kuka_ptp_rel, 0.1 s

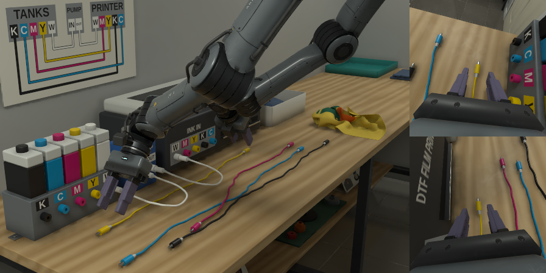R joints 29 4 -57 44 41 -86 -87, 499 -246 54, 4 -65 -76, -100 -6 -1, 42. L joints 25 20 -46 58 -6 -88 -48, 487 347 54, -3 64 -77, 100 4 0, 42. Torso joints 708. Base. Camera -313 1140 570, 54 -79 -30, -82 -57 0

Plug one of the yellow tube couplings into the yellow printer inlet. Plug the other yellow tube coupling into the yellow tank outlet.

R: PTP_REL {A1 -0.14, A2 -0.02, A3 0.73, A4 -0.31, A5 -0.46, A6 0.56, A7 -0.03}
L: PTP_REL {A1 0.00, A2 0.14, A3 -0.14, A4 -0.34, A5 -0.06, A6 0.57, A7 -0.06}
